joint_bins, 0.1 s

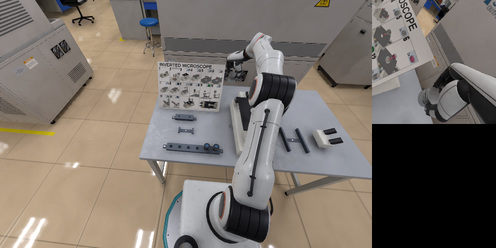R joints 11 48 53 11 54 -75, 882 -90 879, 13 -18 -97, 83 56 1, 29, tips 21 32 176, 21 100 178, 9 64 89, -14 60 80, -31 59 72. Torso joints 377. Base. Camera 17 162 1435, 59 5 -80, 9 -100 0

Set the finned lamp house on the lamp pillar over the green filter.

132 119 130 129 141 115 25 128 128 128 128 128 128 128 128 128 128 128 128 128 128 128 128 128 128 128
